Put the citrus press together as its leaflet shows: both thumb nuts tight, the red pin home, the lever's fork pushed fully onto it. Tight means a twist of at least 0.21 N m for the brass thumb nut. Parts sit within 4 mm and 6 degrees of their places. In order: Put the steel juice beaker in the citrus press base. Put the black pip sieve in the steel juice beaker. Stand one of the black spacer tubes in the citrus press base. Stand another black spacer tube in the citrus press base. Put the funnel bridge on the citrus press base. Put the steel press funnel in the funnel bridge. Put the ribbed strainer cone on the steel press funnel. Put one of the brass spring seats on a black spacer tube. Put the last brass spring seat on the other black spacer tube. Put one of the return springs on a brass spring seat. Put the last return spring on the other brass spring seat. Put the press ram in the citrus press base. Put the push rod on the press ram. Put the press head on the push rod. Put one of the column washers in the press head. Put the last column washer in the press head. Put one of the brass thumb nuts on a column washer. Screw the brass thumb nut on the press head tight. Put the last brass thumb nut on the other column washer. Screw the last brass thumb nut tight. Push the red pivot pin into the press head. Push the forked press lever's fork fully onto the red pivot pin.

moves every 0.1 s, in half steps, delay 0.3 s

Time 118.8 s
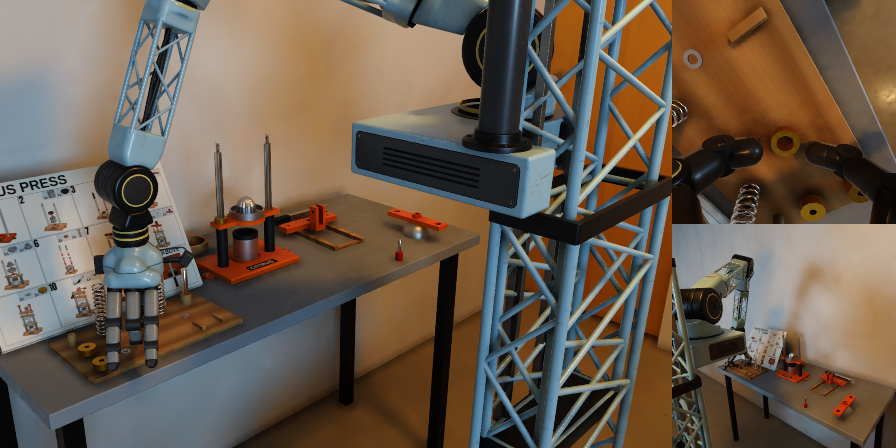C520 R414652524501600500518500402038t500469658i530625657m500530660r470625657e454477549

Rm500500501
hold
Rt500503501m500499501
R500502500t500506501m500496501
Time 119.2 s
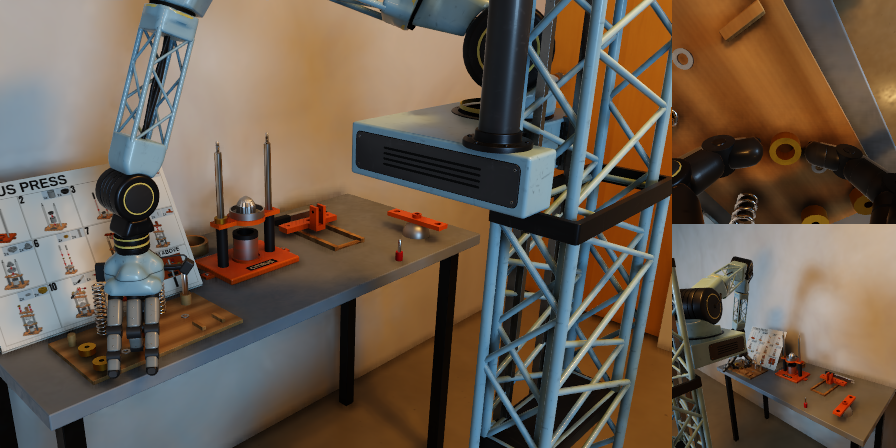C520 R414654524500600500518500402037t500469657i530625657m500529659r470625657e453479548

Rt500510500m500492500
Rt500511500m500490500
Rt500506500
Rt500497499i500499501m500498499r500498502
Rt500498498i500495504m500496497r500493506
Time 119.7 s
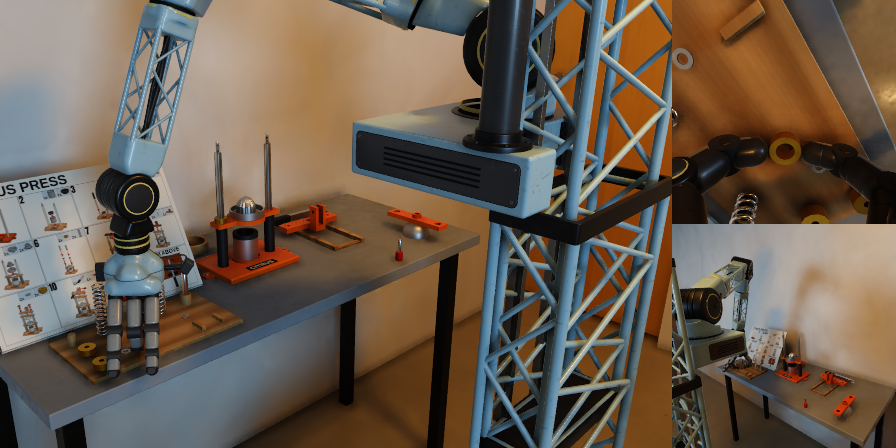C520 R414654524500600500518500402027t500475658i530625657m500524660r470625657e453479548

Ri500491508m500496497
Rt500503499m500494498r500493506
Ri500492506m500495499r500492506
Ri500492506r500492506
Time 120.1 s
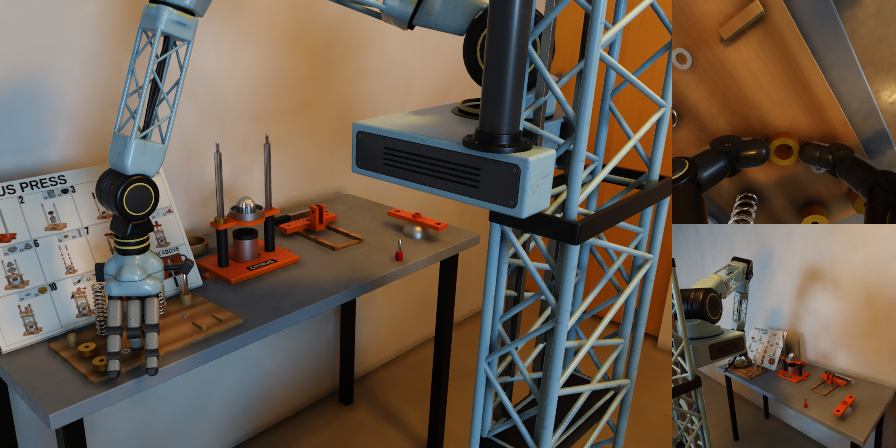C520 R414655523500600500518500402025t500475657i530621660m500523659r470621660e453479548

Ri500492506r500492506
Ri500492505r500492505
R500498500i500496502r500494504
R500488500m500495498r500496503
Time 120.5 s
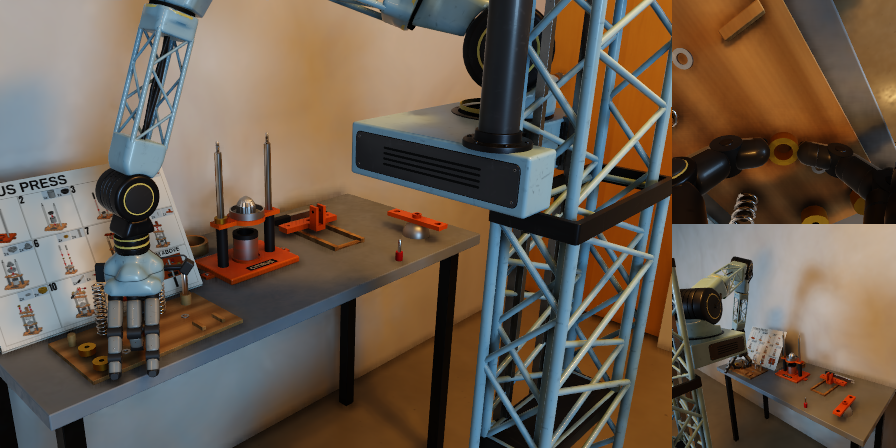C520 R414655524500600500518500402024t500475657i530612667m500522659r470612667e453479548

R500474503t500504499i500496502r500494504
R500458503i500494503r500496503
R500444500i500493504r500499500
R500422500
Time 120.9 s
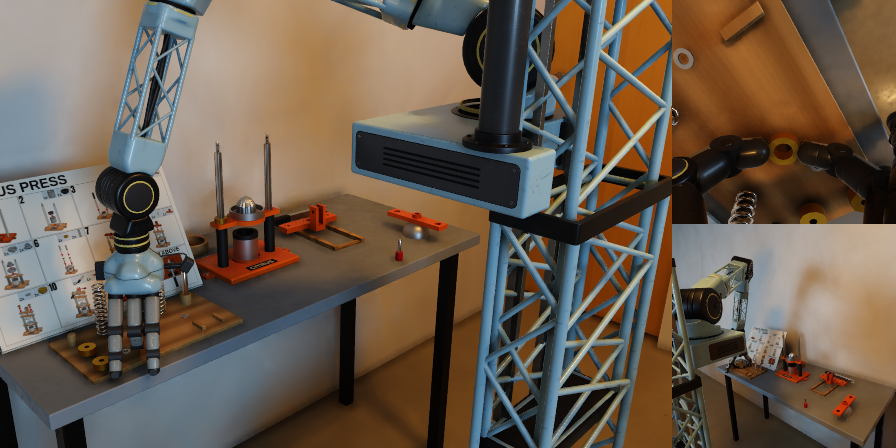C520 R414653523500600500518500402024t500475657i530606671m500522660r470609670e454478549

R501402498t500503499i500495502m500494498r500501499
R502392501i500497501r500496502
R502390501r500494503
R504392508i500498501
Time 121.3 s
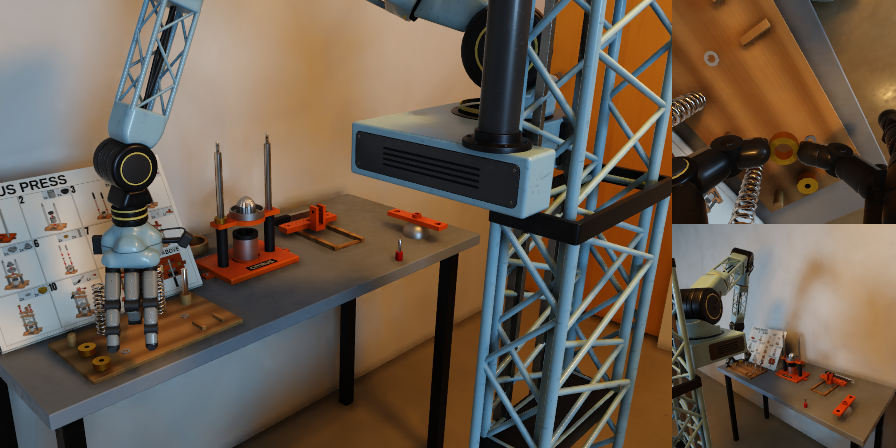C520 R414639524500600500518500402023t500475657i530599675m500522660r470606671e459468551

R510394517r500495502
R521402532r500495502
R529410548
R540424564r500496502
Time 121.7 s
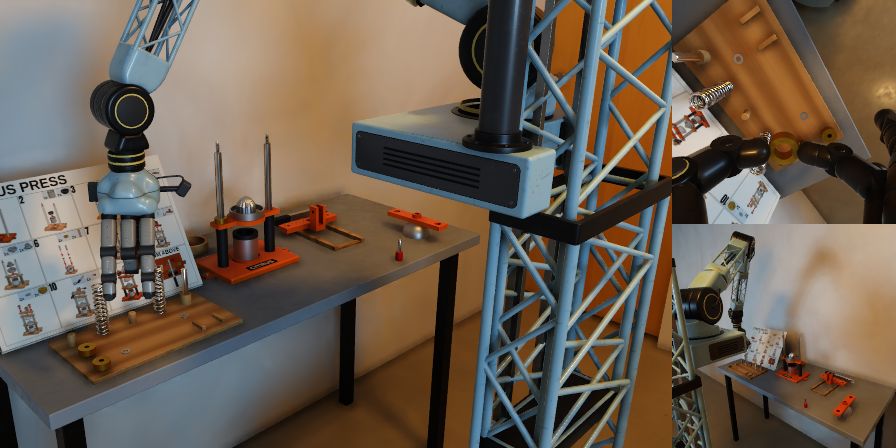C520 R415615525499600500518500402023t500475658i530596676m500522660r470601674e470452555

R546438576
R551454584498502499500
R554466589
R555476592
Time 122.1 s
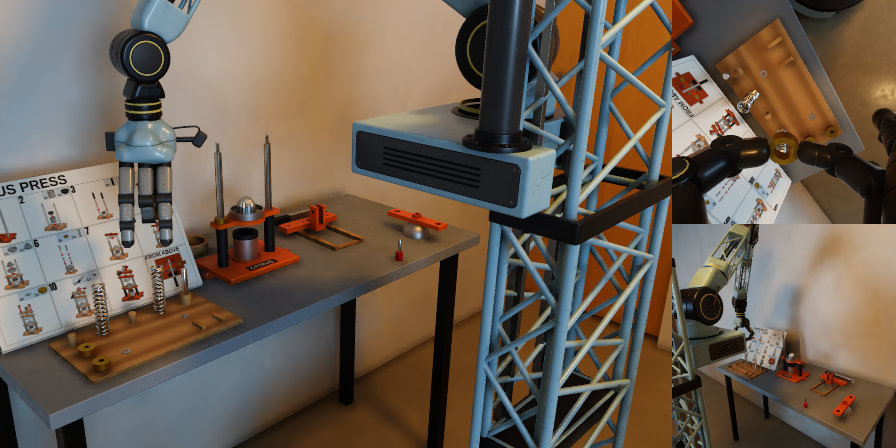C520 R422597536500600500518500402023t500475658i530595676m500522660r470596676e485437563

R554478593
R551480594501502498500
R548480594
R546480597
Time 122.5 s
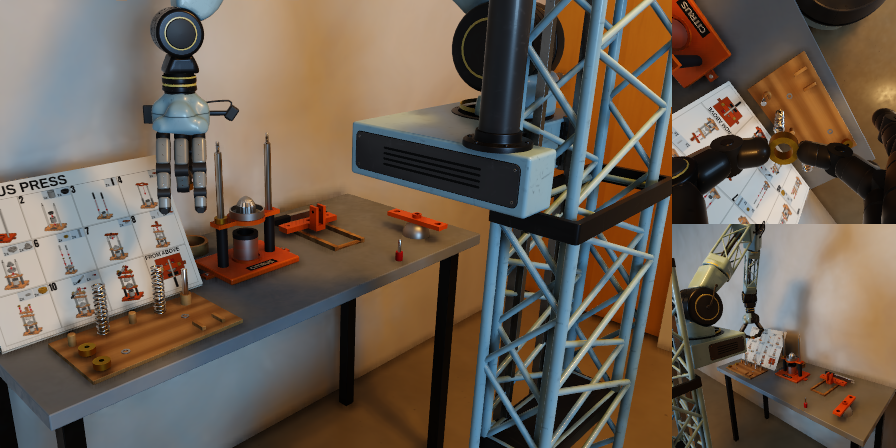C520 R433590555500600499517500401023t500475658i530595676m500522660r470594677e500429573

R544478599
R543480598
R540480598500502500500
R536480600
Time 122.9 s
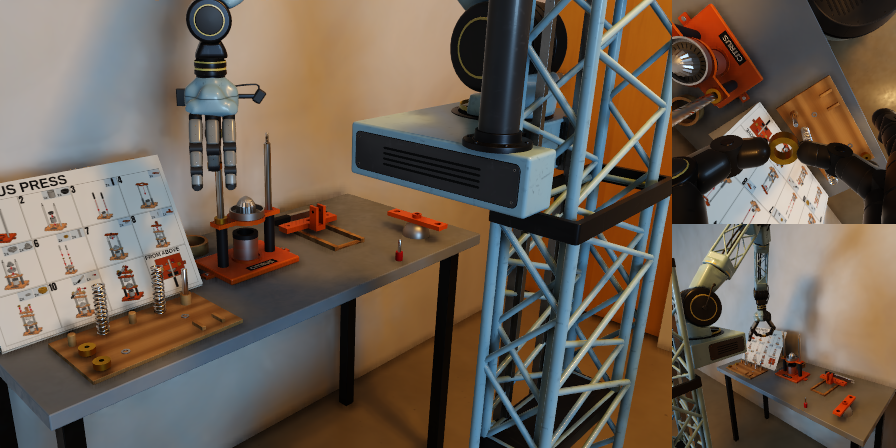C520 R444586575500600500516500401023t500475658i530595676m500522660r470594677e514425581

R535480602
R535480602
R533480601
R532480602503502500500
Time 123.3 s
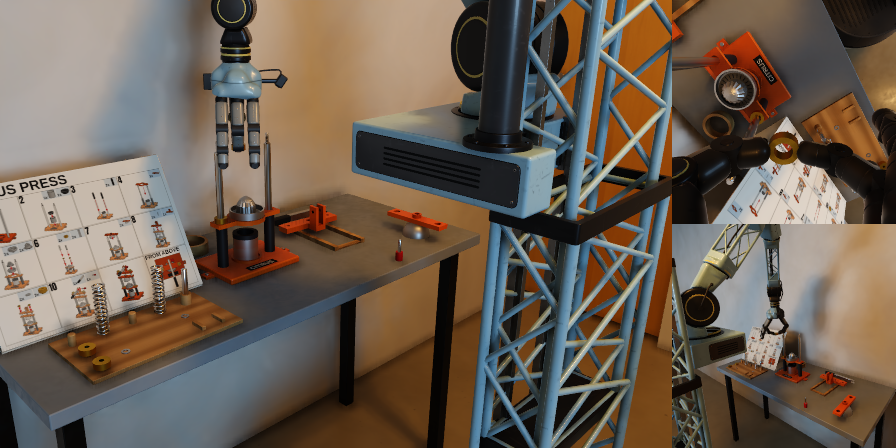C520 R452581596500600499515499401023t500475658i530595676m500522660r470594677e526424589

R532482600
R526484583
R520488561
R511494533
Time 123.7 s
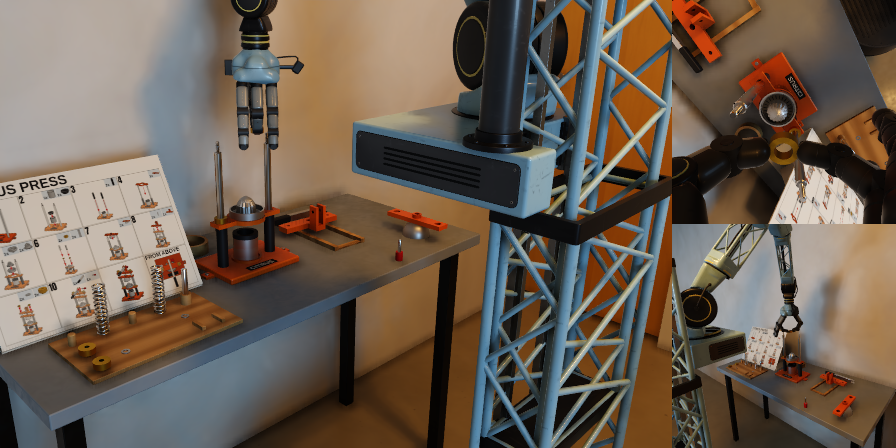C520 R460577618500600500515500401023t500475658i530595676m500522660r470594677e537425595

hold
hold
hold
R501516498
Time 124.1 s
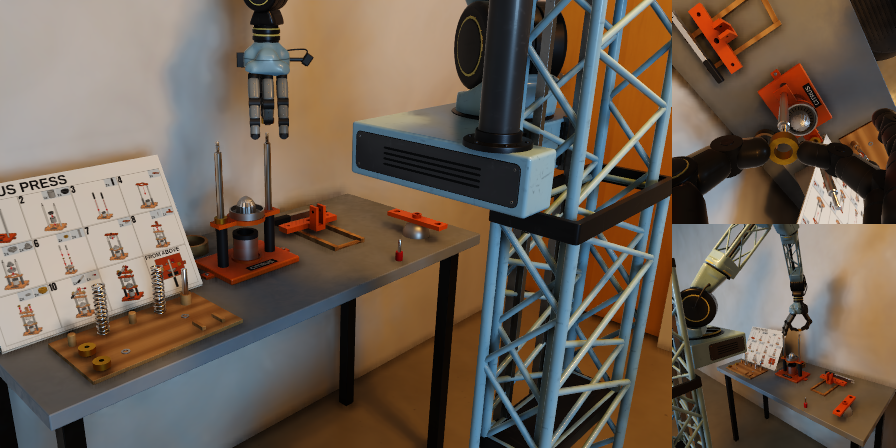C520 R463575629500600500515500401023t500475658i530595676m500522660r470594677e542426599

R501534498
R500538500
R500534500
R501530498
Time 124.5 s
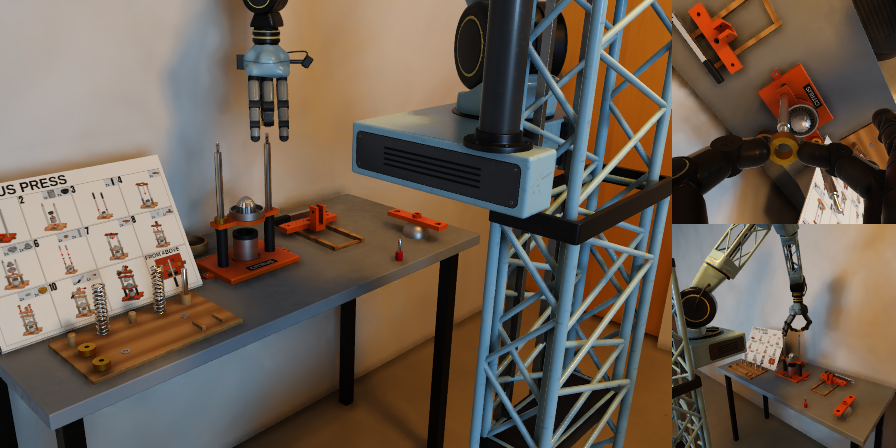C520 R463577629500600500515500401023t500475658i530595676m500522660r470594677e542426600

R500532500
R500536500499500504500
R502538501497502510500
R506528502496502522500
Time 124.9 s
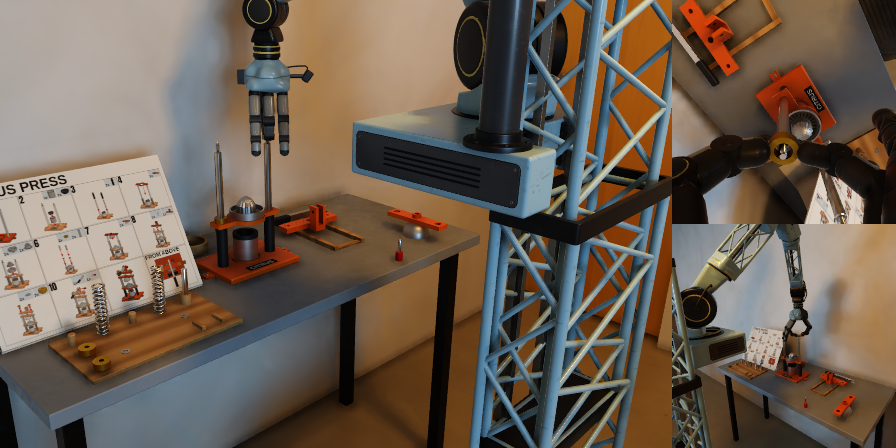C520 R463585629500600500515500401023t500475658i530595676m500522660r470594677e538430603

R506520502497500532500
R509516501495500538500
R507516500493500540500
R508516503495500541500
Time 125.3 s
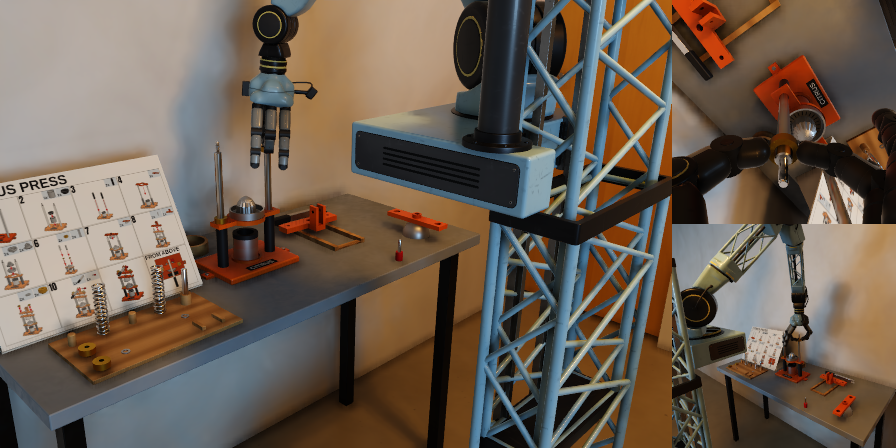C520 R463592629489599498514500401023t500475658i530595676m500521660r470594677e540434607

R509518501495500541500
R509520501495500541500
R508526503493500540500
R505544504496500526500
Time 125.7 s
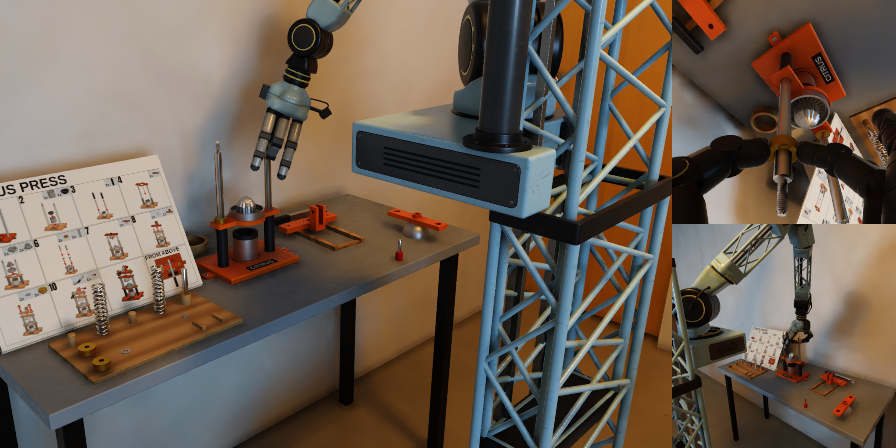C520 R463595629462592495514500401023t500475658i530595676m500521660r470594677e557439616

R503566502498500513500t500503499m500495498
R497580500
R499580502
R499572502
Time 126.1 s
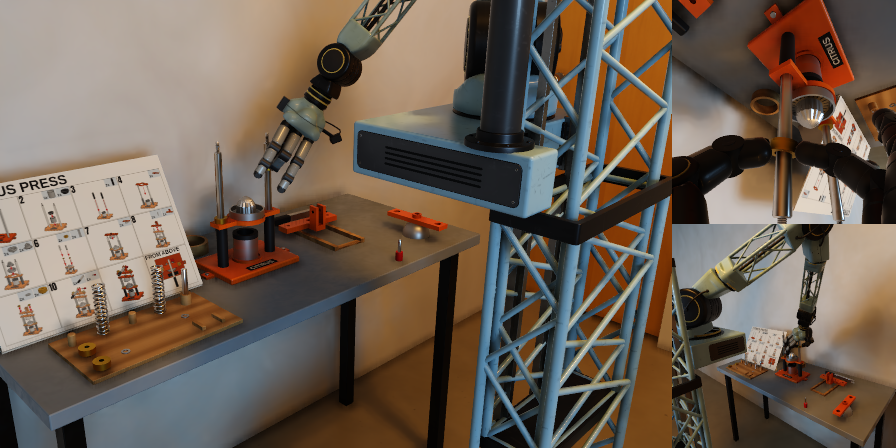C520 R464603629443582492514500401020t500477657i530595676m500520659r470594677e576454629

R499562502
R502544501500500500500m500494498
R502528501
R499514502
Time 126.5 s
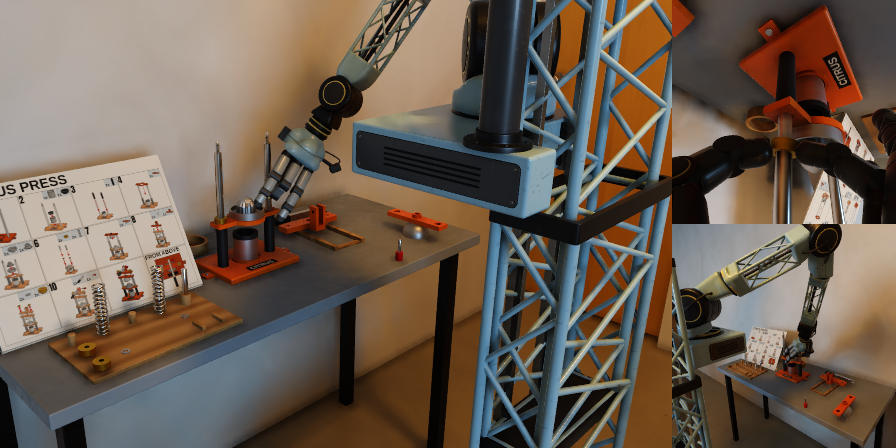C520 R464619629442581492514500401020t500477657i530595676m500521659r470594677e571467636

hold
hold
hold
Rm500496498
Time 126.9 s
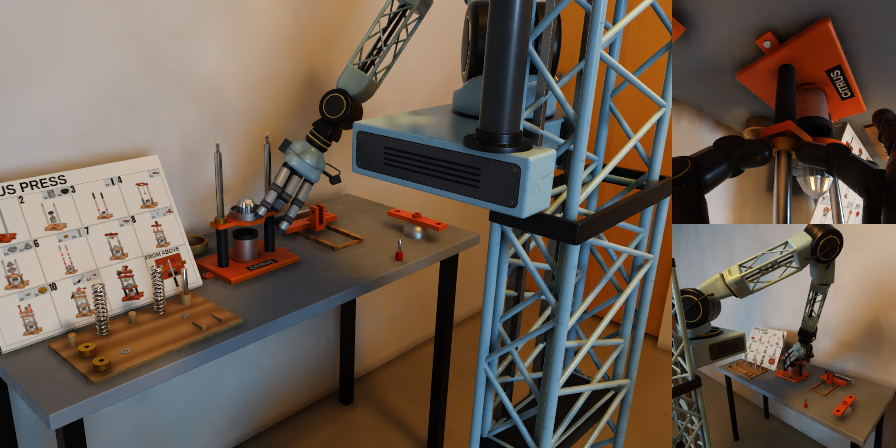C520 R464625629442581491514500401020t500477657i530595676m500521660r470594677e569472639

Rt500501500m500498500
Rt500499500m500501500
hold
Rt500498500m500501500
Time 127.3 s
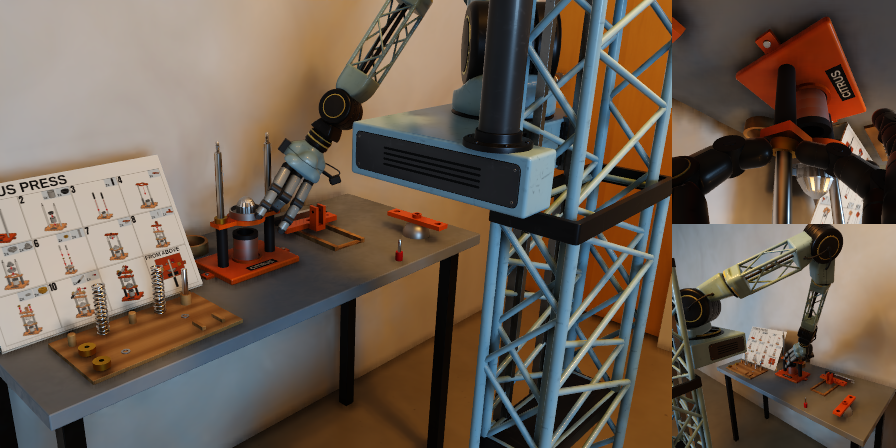C520 R464625629442581491514500401020t500477657i530595676m500521660r470594677e568472638

Rt500498500m500501500
Rt500496500m500503500
Rt500495500i500510495m500505500r500510495
Ri500517491m500505500r500517491
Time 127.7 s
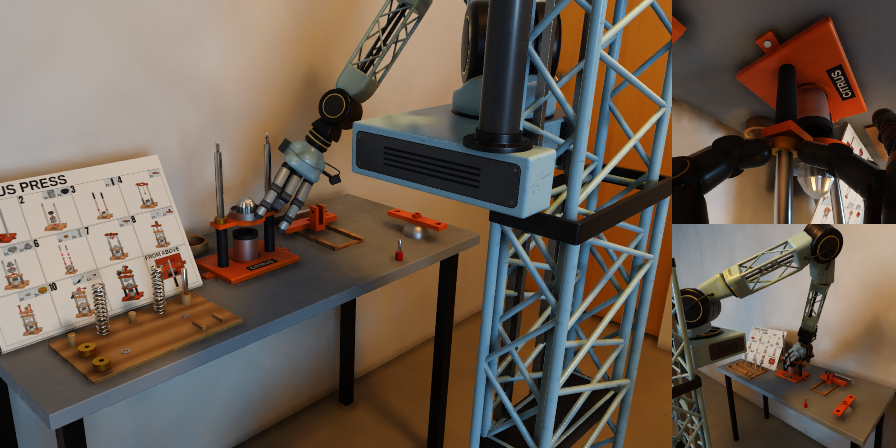C520 R464625629442581492514500401023t500476657i530595676m500522660r470594677e568472638

Rt500497501i500519489m500503500r500517490
Ri500516489m500501500r500516489
Ri500512491r500515489
Ri500510492r500512491
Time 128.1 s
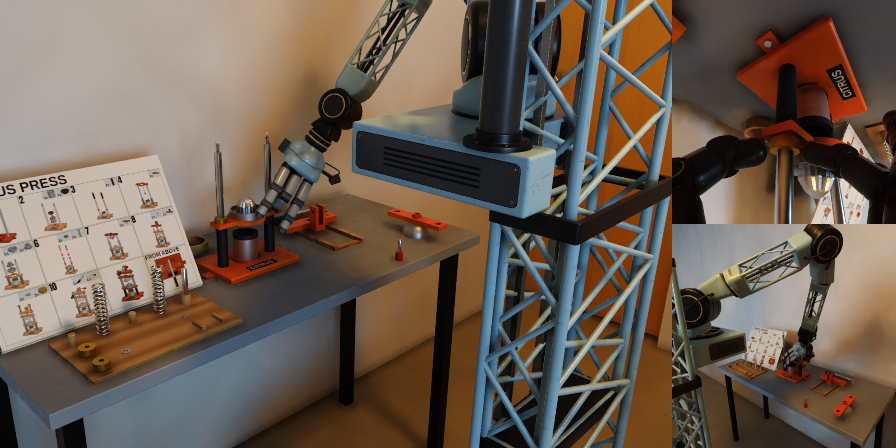C520 R464625629442581492514500401032t500472657i530607671m500527660r470606671e568472638

Ri500507494r500507494
hold
Rr500501499
hold
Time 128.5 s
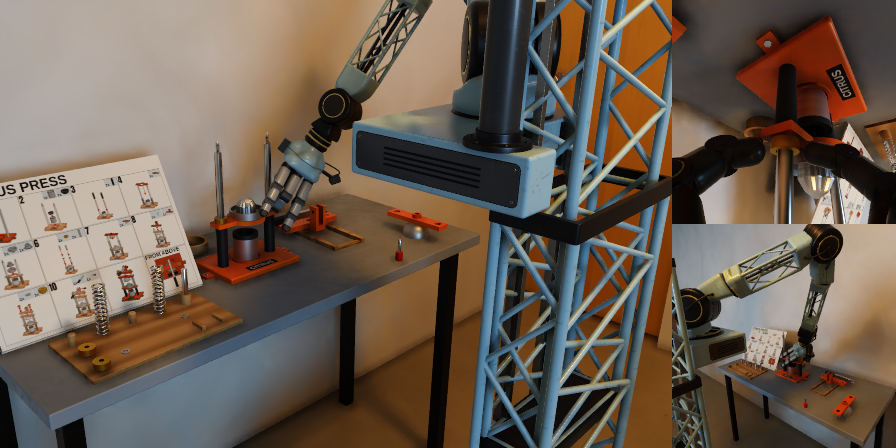C520 R464625629442581492514500401034t500471658i530622660m500528660r470623658e568472638

R503496500r500503497
R518478503r500504496
R534456505
R545442506r500503497
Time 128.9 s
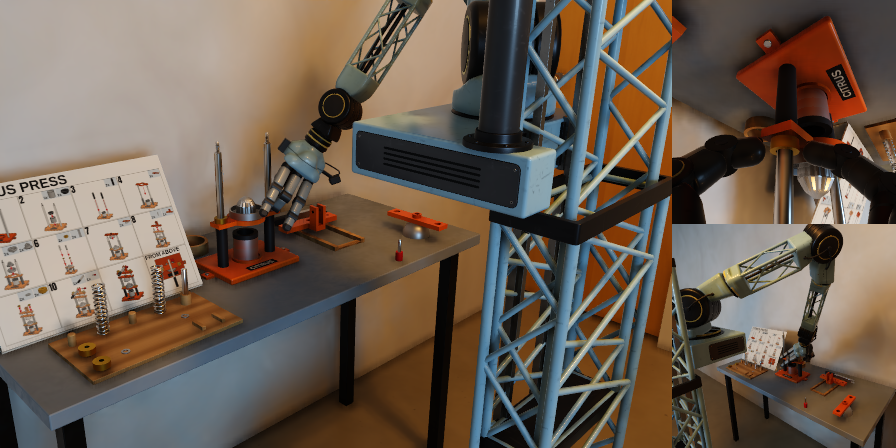C520 R464625629442581491514500401034t500471658i530624657m500528660r470622660e568472638

R550438506
R545444506
R536456504r500503497
R519476501
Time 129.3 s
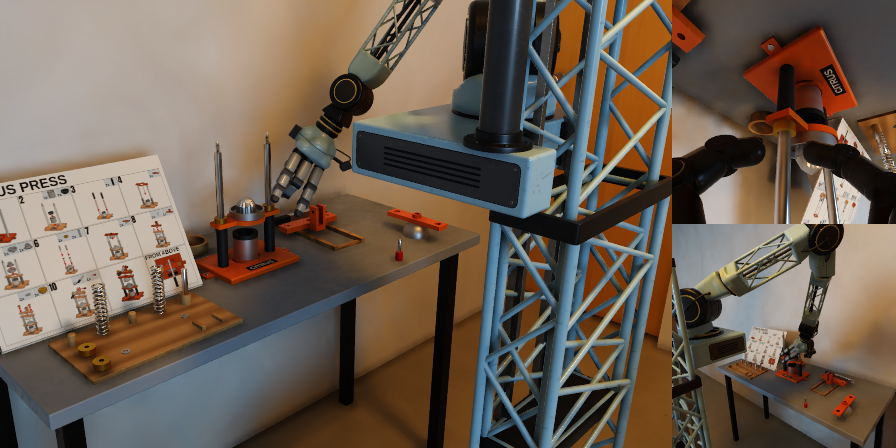C520 R471615630442581492514500401034t500471658i530624657m500528660r470621661e578466635

Rr500503497
Rr500503497
Rr500503497
Rr500505496
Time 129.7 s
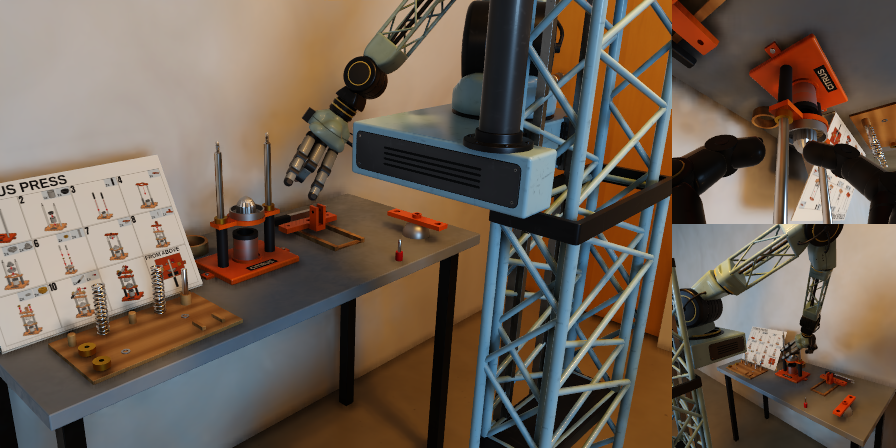C520 R478607631442581492514500401034t500471658i530624657m500528660r470619662e592462631

Rt500493508i500496504m500506507r500501499
Rt500476517i500485511m500526517r500494504
Rt500455520i500474518m500549519r500480513
Rt500446511i500473516m500554510r500476513
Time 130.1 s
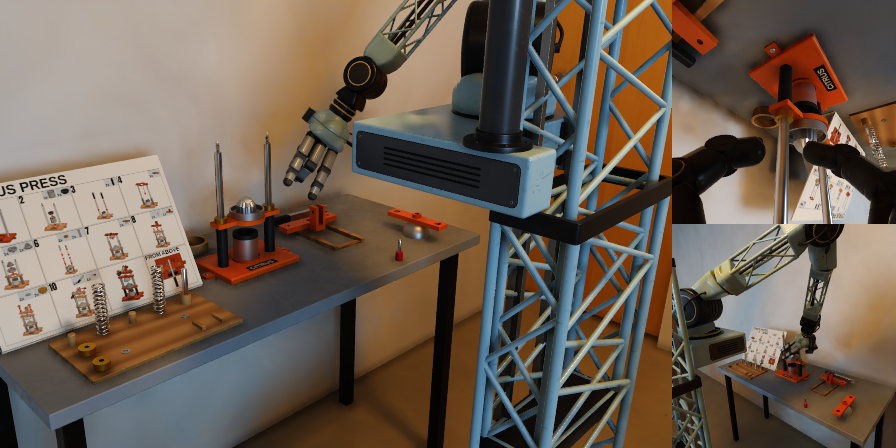C520 R478607631442581492514500401034t500471658i530624657m500528660r470619662e592462631

Rt500462504i500479511r500483508
Rt500480498
Rt500490497m500506499r500498500
Rt500494498
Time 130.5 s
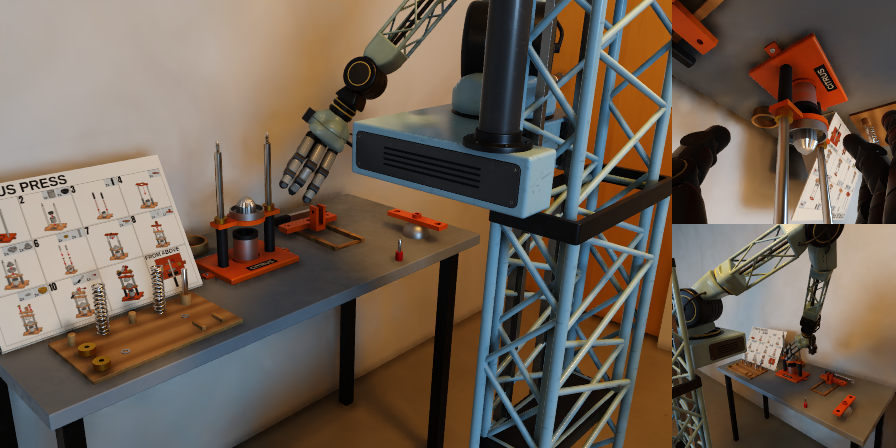C520 R478607631442581492514500401134t500424679i530598675m500580680r470596677e592463631

R500494500t500498498i500498500m500498500r500498500
R500466500t500504499i500494500m500494500r500495500
R500434500t500508500i500492500m500491500r500492500
R499408494t500510500i500490500m500490500r500490500
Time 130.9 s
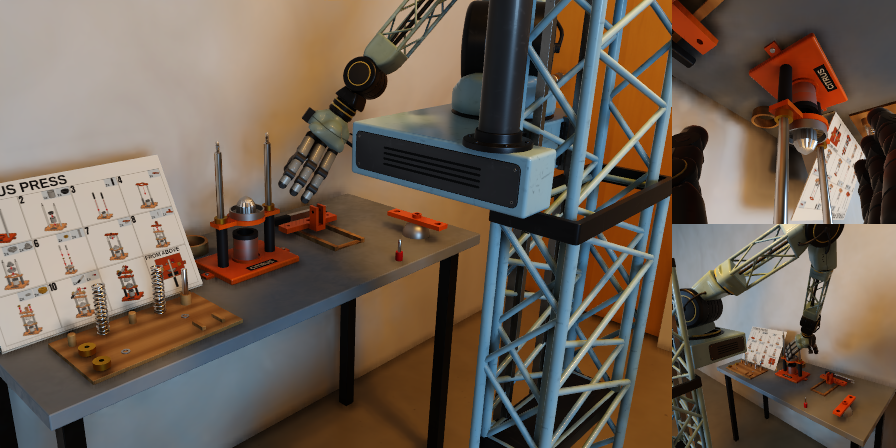C520 R478607631442581492514500401153t500409676i530591678m500591678r470591678e592463631

R497400488500504497500t500510500i500490500m500490500r500490500
R491420471501510496500t500509499i500490499m500490499r500490499
R481444454500514493500t500507499i500490499m500490499r500490499
R479458448499516492500t500506499i500489499m500490499r500490499e427410437
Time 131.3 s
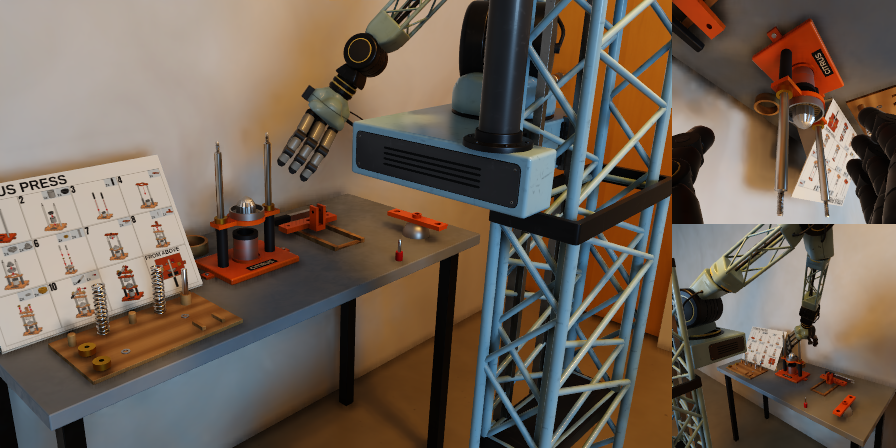C520 R477592631442581492513500401138t500418676i530580679m500579679r470580679e598456626

R482470450499516492500t500506500i500489500m500490500r500490500e426422439
R485482452500514493500t500507500i500489500m500489500r500489500
R483490455499514492500t500508500i500489500m500489500r500489500
R483492455499514492500t500509500i500489500m500488500r500488500
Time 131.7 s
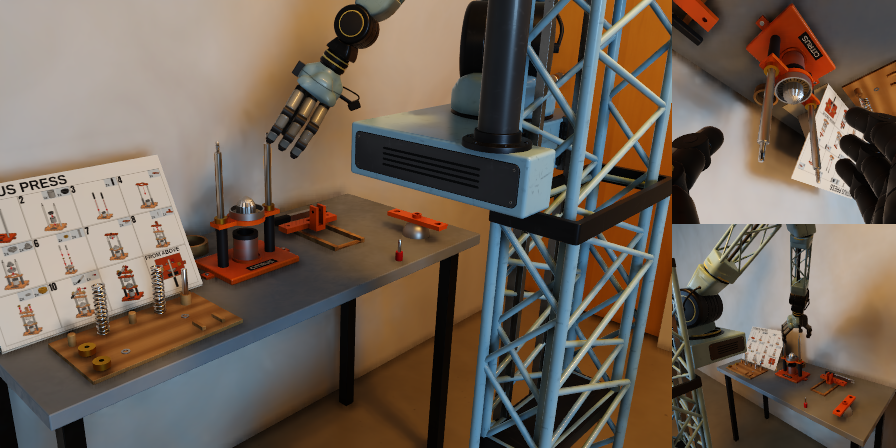C520 R474580622446584499502500400117t500427676i530567678m500567678r470567678e588436612

R486492458499514494500t500509500i500488500m500488500r500488500
R488494459499512494500t500510500i500488500m500488500r500488500
R487496463499512492500t500510500i500488500m500488500r500488500
R487498466499512492500t500510500i500488500m500488500r500489500
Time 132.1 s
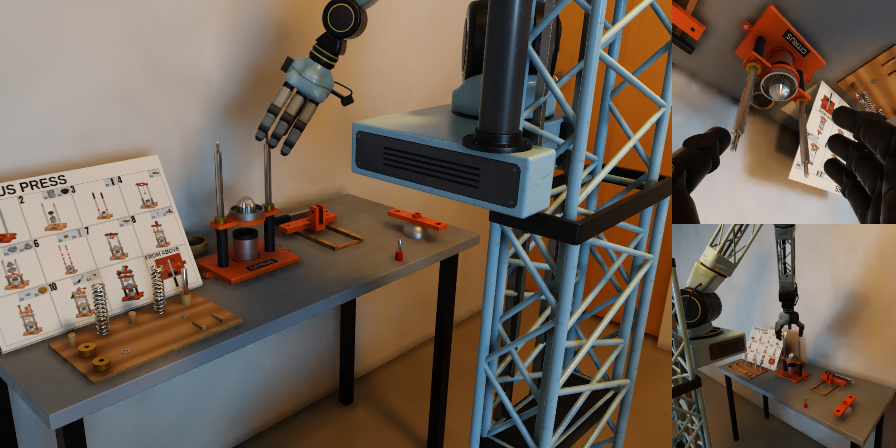C520 R471578612451587503491499400095t500435676i530554678m500553678r470554678e569422598

R487498466499512494500t500510500i500488500m500488500r500488500
R486498465499512494500t500510500i500489500m500489500r500489500
R487498466497512493500t500511500i500496500m500495500r500495500
R485500467497510493500t500512500i500496500m500496500r500495500
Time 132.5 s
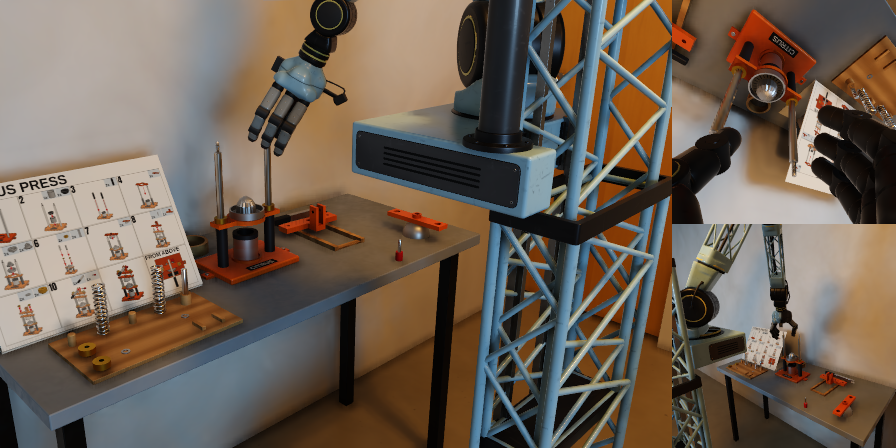C520 R468577604455589507482499402071t500446676i530540678m500539678r470540678e554414586

R483500468499510494500t500512500
R483500468499512494500t500508500i500501500m500500501r500500501
R483498468497512493500t500502499i500498500m500498500r500498500
R483498468497512493500t500501500i500499500m500499500r500499500
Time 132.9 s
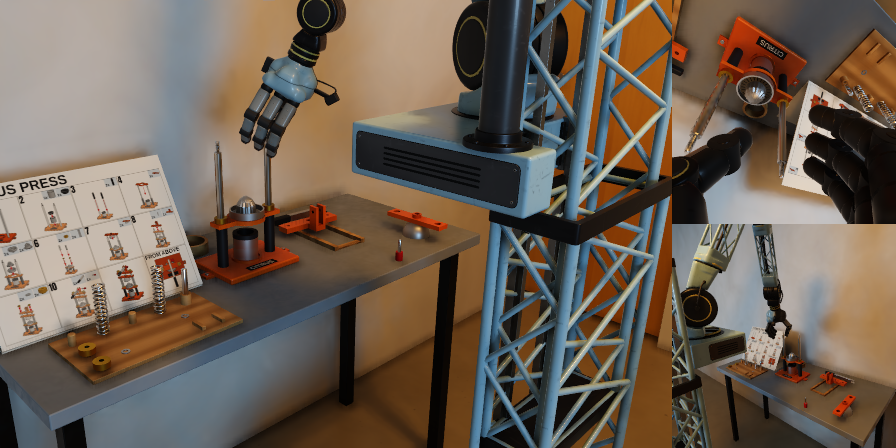C520 R465577597460591509474498404051t500458676i530532678m500531678r470532678e544411575

R483498468497512493500t500504500m500499500
R482498467497512493500t500503500i500501500m500499500r500499500
R479498468497514493500t500501500i500501500m500501500r500501500
R475500467496516495500t500502500i500500501r500501500
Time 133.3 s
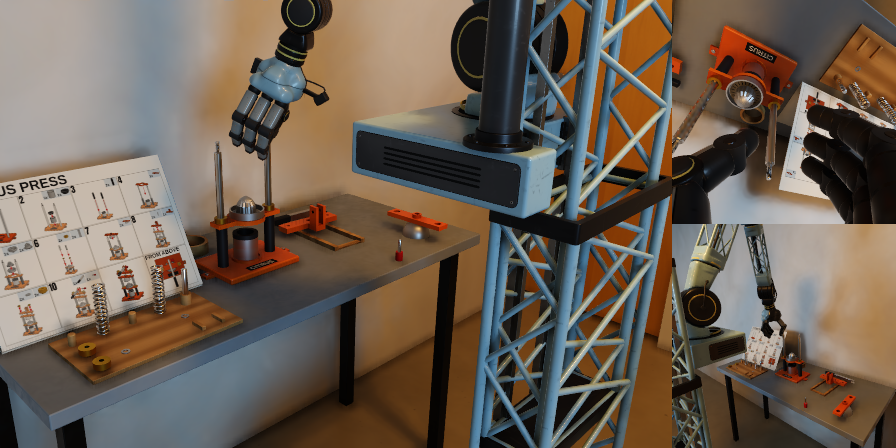C520 R462577591465593511465498406045t500462676i530530678m500530678r470530678e535409565

R473500463495516494500i500499500m500499500r500499500
R474498464496514492500t500501500i500500501m500500499r500499500e473502468
R473498463496516492500t500502500i500499500m500500499r500499500e476504472
R452500450493524490500t500501500m500501500r500501500e463510476
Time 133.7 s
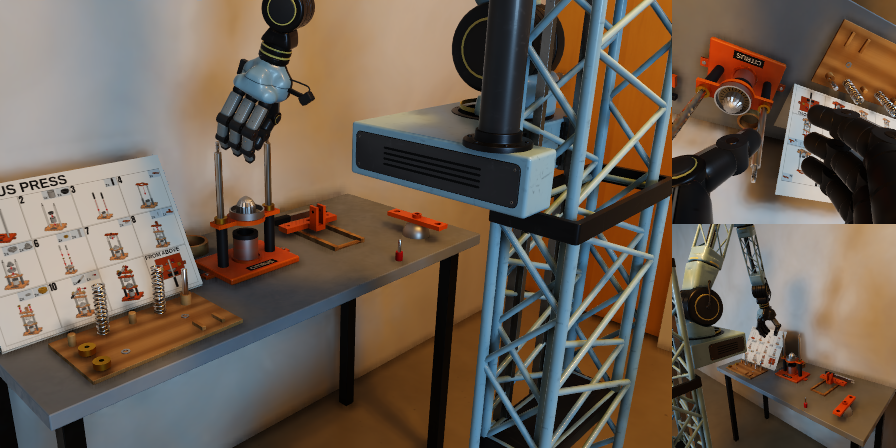C520 R457577583470595512455497411042t500465676i530531678m500531678r470531678e528408555

R429500434488534486500r500501500e448516477
R413500429486540485500
R408502433485540487500
R406514439484540488500
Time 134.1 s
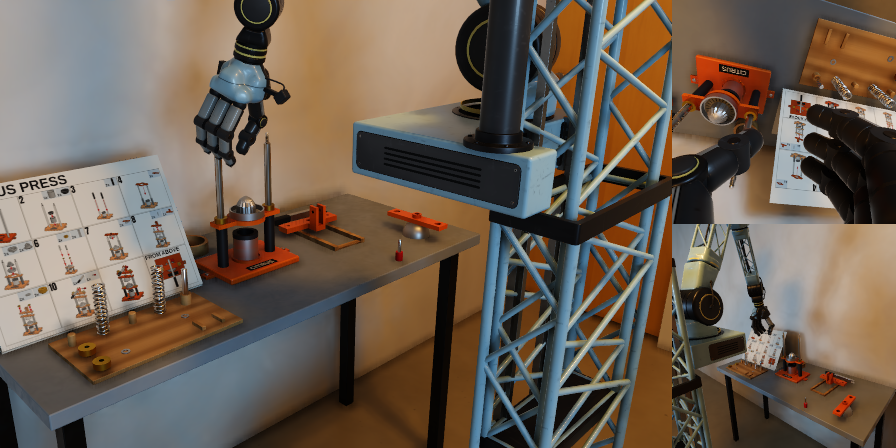C520 R449577574479597512441497419041t500467676i530530678m500531678r470530678e521409549

R408526443483538490500
R420550450483532493500
R435574460486526495500
R459594475491518499500
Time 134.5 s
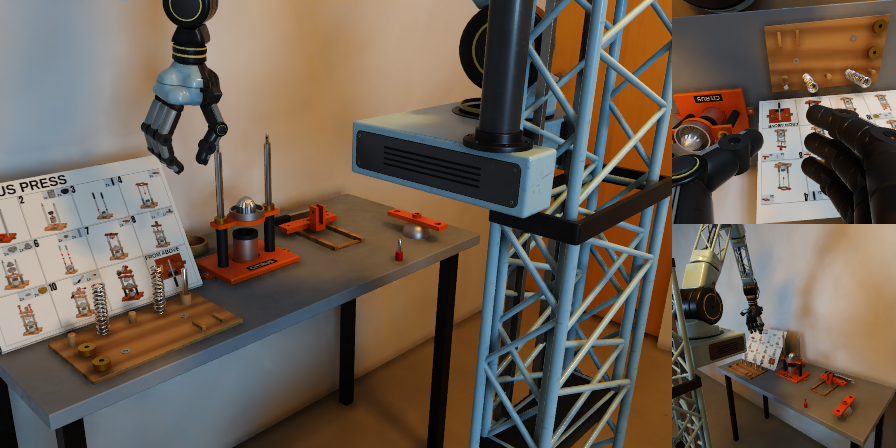C520 R429579560492599506419496442041t500467676i530530678m500531678r470531678e506416546

R478606489494508501500
R494610498
R500610503
R502594501500500503500
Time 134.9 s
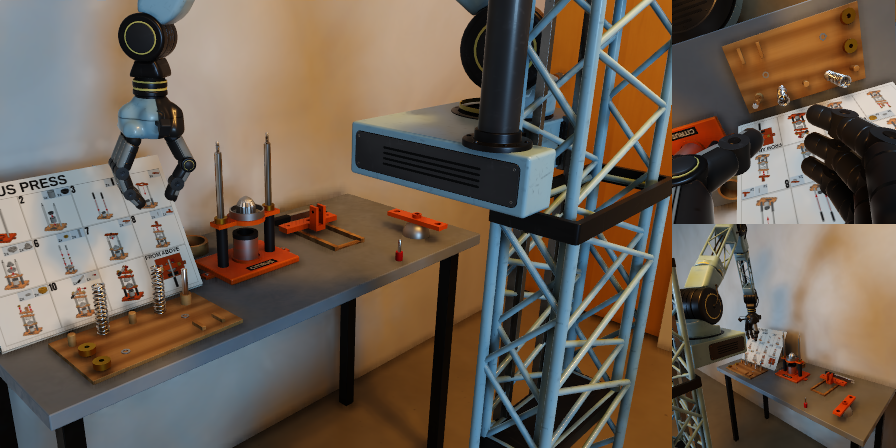C520 R417596552496600498410496457041t500467676i530530678m500531678r470531678e488429547

R503572502
R503540502
hold
hold
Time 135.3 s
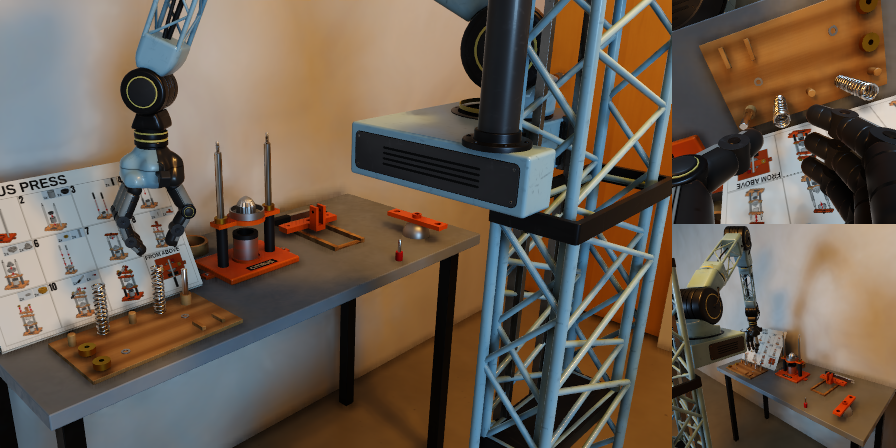C520 R416617552496600498409496458041t500467676i530530678m500531678r470531678e474444550

R502498501
hold
hold
R501524498
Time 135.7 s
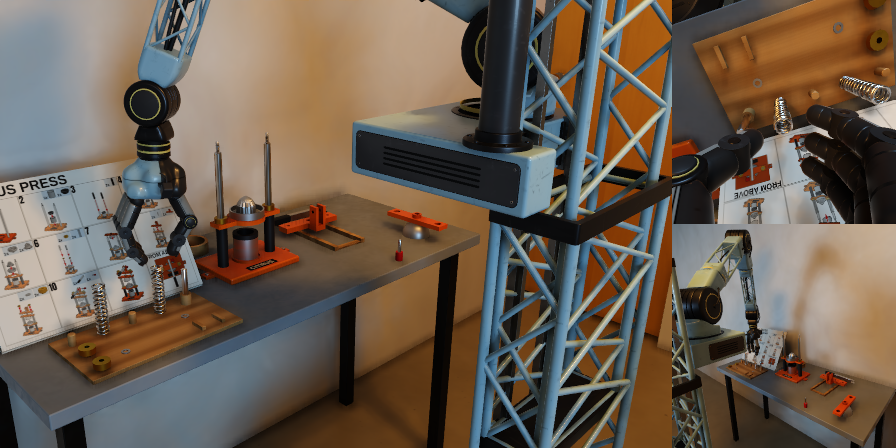C520 R416621552495600498410495458041t500467676i530530678m500531678r470531678e471447551

R500548497
R498554499
R500542500
R504522501
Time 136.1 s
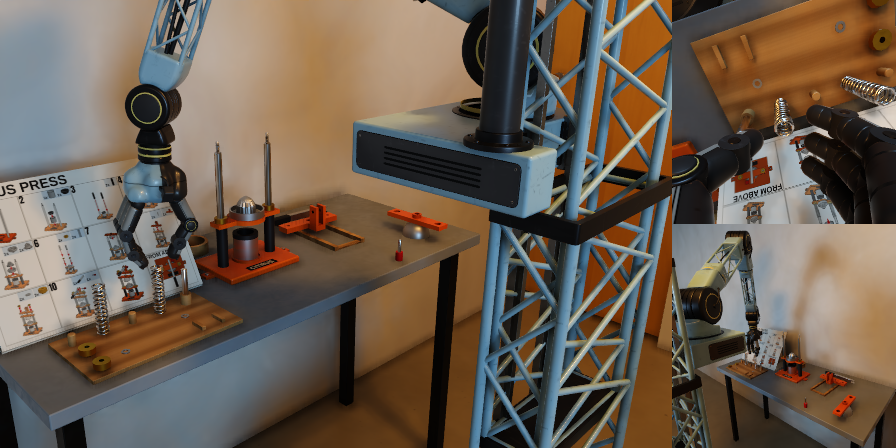C520 R417624552495600498410495457041t500467676i530530678m500531678r470531678e471449551

hold
R500500500
hold
Rt500501500i500498500m500498500r500498500
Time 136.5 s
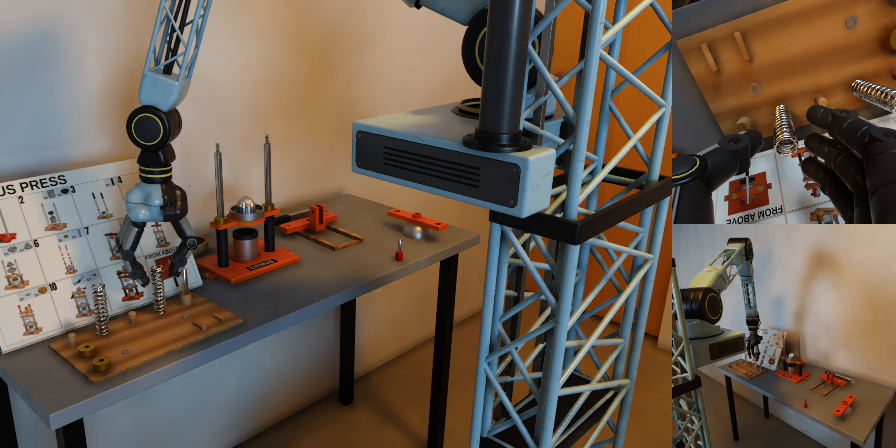C520 R417631552495600498410495457041t500467676i530530678m500531678r470531678e466455551

Rt500505500i500494500m500495500r500494500
Rt500508500i500491500m500492500r500491500
Rt500511500i500489500m500490500r500489500
Rt500510500i500494500m500495500r500495500
Rt500505500i500495500m500495500r500495500
Rt500500499i500499500m500499500r500499500
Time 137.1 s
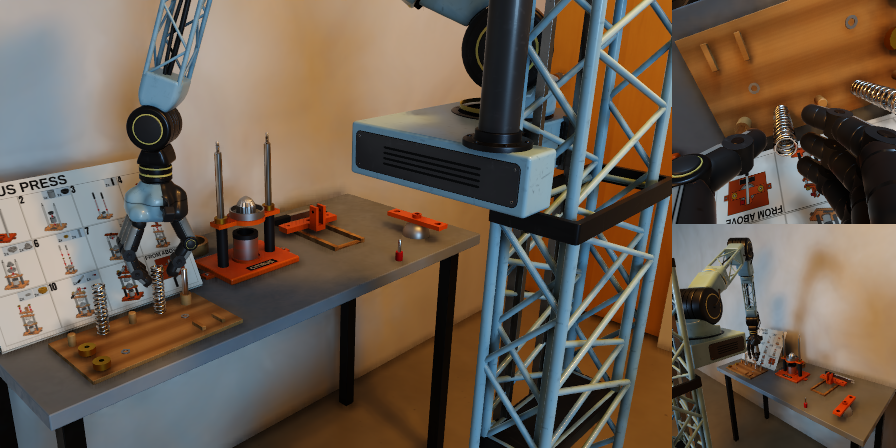C520 R417631552495600498410495457031t500472676i530524678m500526678r470525678e466455551

Rt500501499i500498499m500497499r500498499
Rt500504498i500498499m500496499r500498499
Rm500497499
Rt500505499i500498500m500497499r500498500
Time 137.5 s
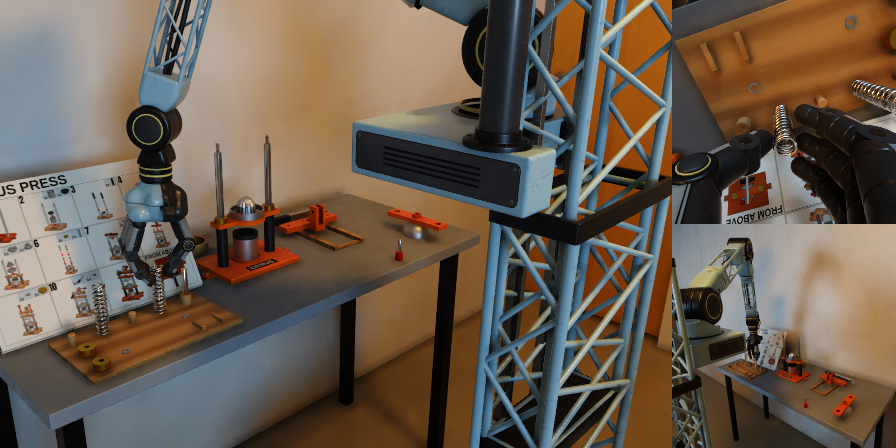C520 R416631552495600498410495457022t500477676i530518678m500522678r470519678e466455551

Rm500496499
hold
R500494500i500499499m500494498r500499499
R500474500t500504499i500499499
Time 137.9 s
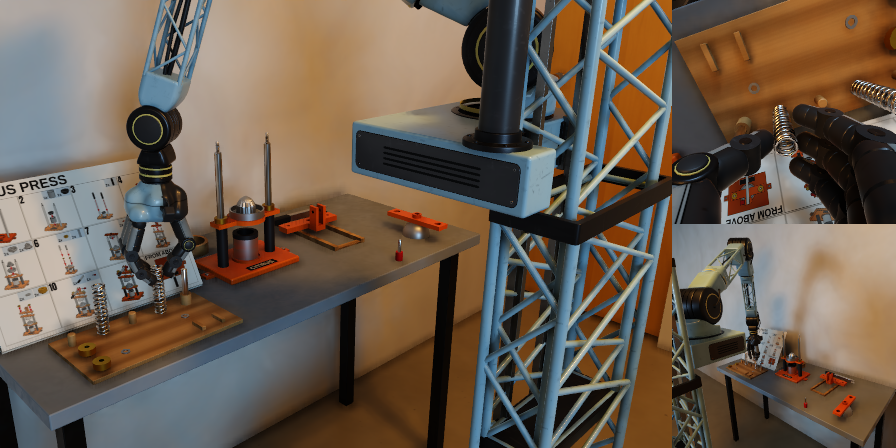C520 R416631552495600498410495457020t500479675i530516678m500522678r470517677e466455551

R502448501r500499500
R502426501
R503414500
R502402501
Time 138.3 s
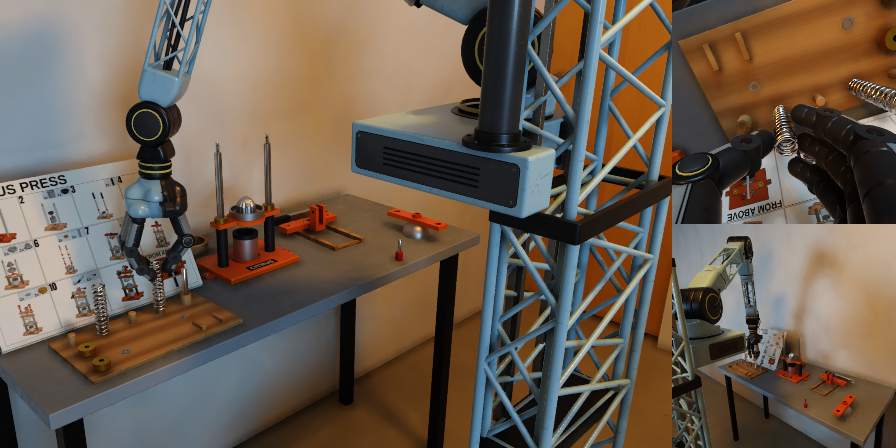C520 R416628552495600498410495457020t500479675i530515677m500522678r470516677e467454551

R507394507
R518394523
R529400538
R540412551
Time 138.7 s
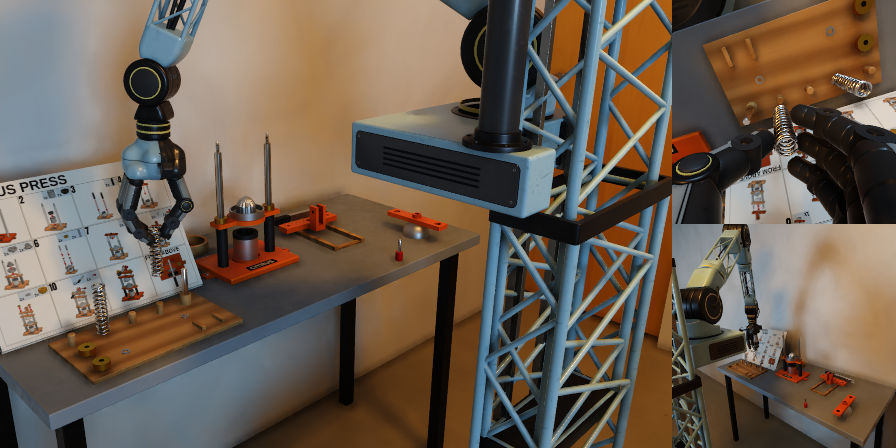C520 R417608552495600498410494457020t500479675i530515677m500522678r470516677e477441550

R546420563e576448518
R547426568
R543428573
R539430580
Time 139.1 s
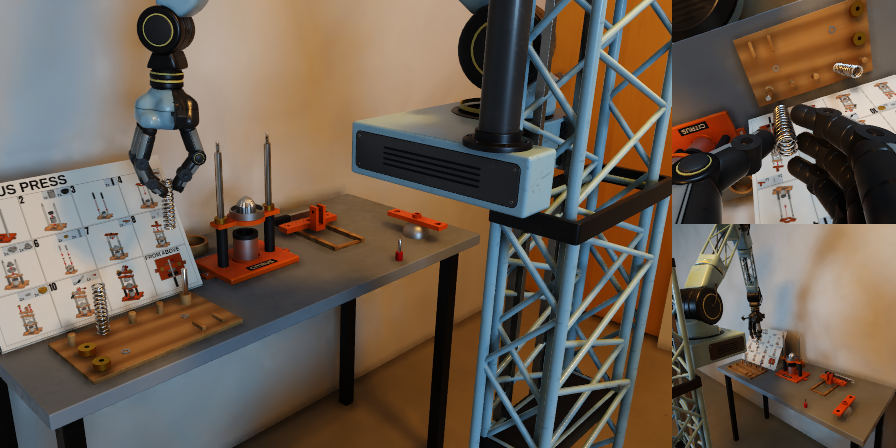C520 R424588561494600498410494457020t500479675i530515677m500522678r470516677e493426553

R533432583
R528432584
R523434588
R519434590
